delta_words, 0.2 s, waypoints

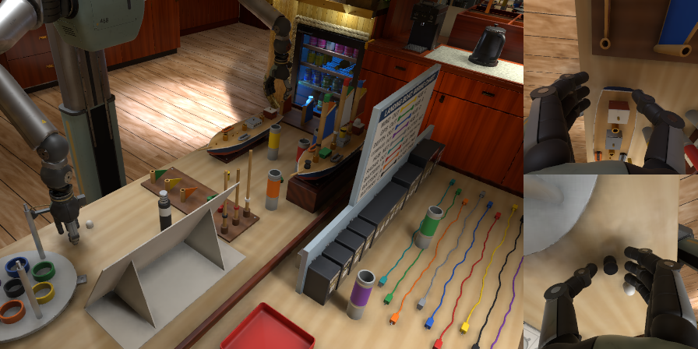R -511 877 884, -5 100 7, -59 -9 80, 41, tips 0 -30 145, 23 28 147, 0 29 147, -23 28 147. L 132 752 1734, 2 100 5, 79 1 -62, 63, tips 0 41 145, 23 -40 146, 0 -40 147, -23 -39 146. Base. Camera 1726, 4 57 82, 100 -7 0

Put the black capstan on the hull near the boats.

R down 5 tipaway 0 open 1t500500500i500500500m500500500r500500501 L right 0 open 1t500501500i500500500m500500500r500500500 B500500500
